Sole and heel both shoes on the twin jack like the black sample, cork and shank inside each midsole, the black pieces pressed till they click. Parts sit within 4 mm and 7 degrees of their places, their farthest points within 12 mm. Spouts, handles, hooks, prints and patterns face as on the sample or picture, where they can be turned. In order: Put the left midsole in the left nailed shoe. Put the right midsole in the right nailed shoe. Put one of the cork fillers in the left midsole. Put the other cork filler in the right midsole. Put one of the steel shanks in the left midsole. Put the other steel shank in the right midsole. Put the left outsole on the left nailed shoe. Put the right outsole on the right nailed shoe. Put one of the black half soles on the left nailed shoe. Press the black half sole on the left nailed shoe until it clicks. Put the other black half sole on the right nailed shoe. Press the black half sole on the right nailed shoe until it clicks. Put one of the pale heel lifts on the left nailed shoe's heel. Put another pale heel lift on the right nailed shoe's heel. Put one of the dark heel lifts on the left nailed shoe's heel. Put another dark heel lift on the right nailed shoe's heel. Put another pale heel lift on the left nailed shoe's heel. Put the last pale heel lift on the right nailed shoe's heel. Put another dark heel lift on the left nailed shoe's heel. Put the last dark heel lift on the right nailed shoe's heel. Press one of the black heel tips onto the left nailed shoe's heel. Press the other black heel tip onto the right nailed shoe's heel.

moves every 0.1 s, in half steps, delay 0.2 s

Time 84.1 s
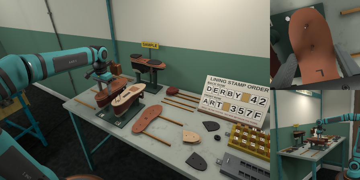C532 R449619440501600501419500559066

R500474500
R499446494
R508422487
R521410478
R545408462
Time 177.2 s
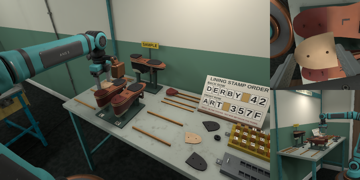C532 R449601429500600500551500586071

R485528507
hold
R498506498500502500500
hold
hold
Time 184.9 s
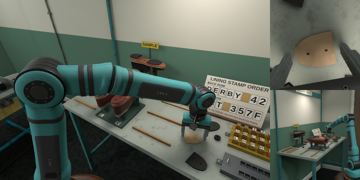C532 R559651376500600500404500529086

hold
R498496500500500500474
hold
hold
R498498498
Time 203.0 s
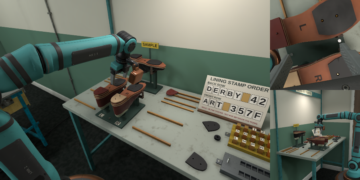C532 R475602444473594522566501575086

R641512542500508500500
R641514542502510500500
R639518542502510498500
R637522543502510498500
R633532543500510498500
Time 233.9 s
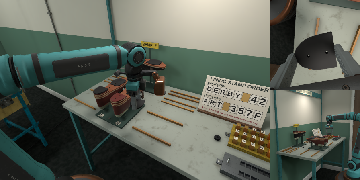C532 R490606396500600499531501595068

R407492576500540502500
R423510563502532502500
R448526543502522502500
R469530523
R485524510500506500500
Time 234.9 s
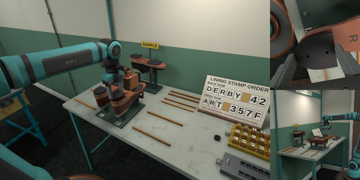C532 R469607413499600499559502580070

hold
R500500500
R500502500
R500506500
R500508498502500500500
R500508498
R500508498
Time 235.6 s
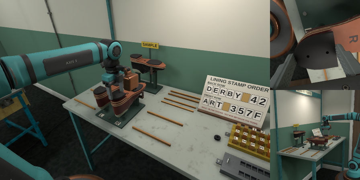C532 R469608413499600499559502581071

R500508498
R500510498
R498510498
R498512498
R498514498
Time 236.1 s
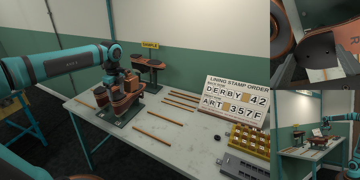C532 R469610413499600500559501581071

R498516498
R498520498498500502500
R498524498
R498526498
R500530498
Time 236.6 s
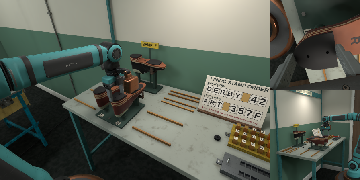C532 R469610413500600500559500581071

R500534498
hold
R500498500500500500500
hold
hold
hold
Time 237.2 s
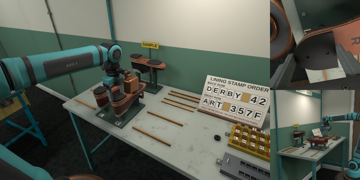C532 R469611413499600500559501580071

R500496498500500500500
hold
R500496498500500500511
hold
R498496498
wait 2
R498484498
R500466498500500502527
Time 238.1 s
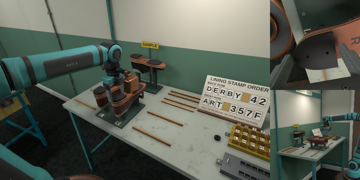C532 R469610413499600500559501580082

R495436495
R492412487500500500500
R482396477
R476392467
R472400464
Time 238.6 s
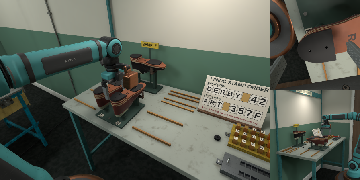C532 R468601412499600500559501580109

R474412466
R479432473
R484448478
R490468485
hold
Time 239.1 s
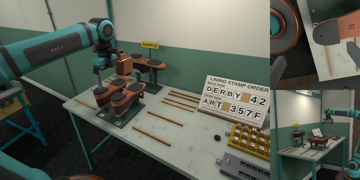C532 R464583406499600500559501580109

hold
hold
R498498498502500498500
hold
hold
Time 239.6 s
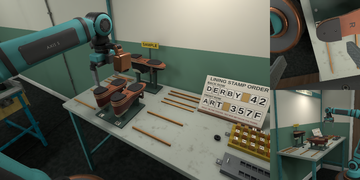C532 R463580405499600500559501580109

R500498498500500500500
R500498498
hold
hold
hold
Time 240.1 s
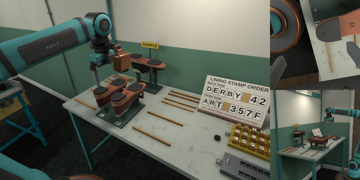C532 R463580405500600500559500580109

hold
hold
hold
hold
hold
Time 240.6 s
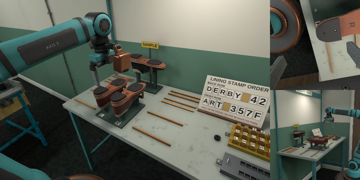C532 R463580405500600500559500580109

hold
hold
hold
hold
hold
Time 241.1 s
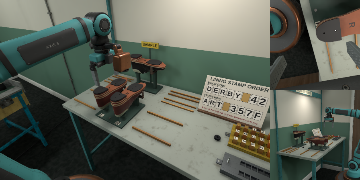C532 R463580405500600500559500580109

done
